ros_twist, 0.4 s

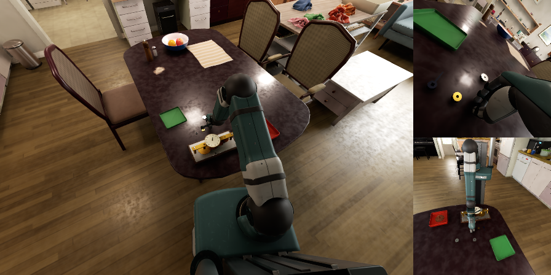R 638 97 16, -1 0 -100, 99 14 -1, 6, tips 16 36 124, 24 57 126, 6 56 125. Base. Camera 10 168 863, 54 -4 -84, -8 -100 0

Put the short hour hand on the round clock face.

twist: {linear: {x: -0.038, y: 0.000, z: 0.078}, angular: {x: 0.03, y: 0.01, z: -0.03}}
gripper: {position: 0.000}
thumb: {thumb_x: 0.000, thumb_y: 0.000, thumb_z: 0.000}
index: {index_x: 0.000, index_y: 0.000, index_z: 0.000}
middle: {middle_x: 0.000, middle_y: 0.000, middle_z: 0.000}
cmd_vel: {linear: {x: 0.000, y: 0.000}, angular: {z: 0.000}}
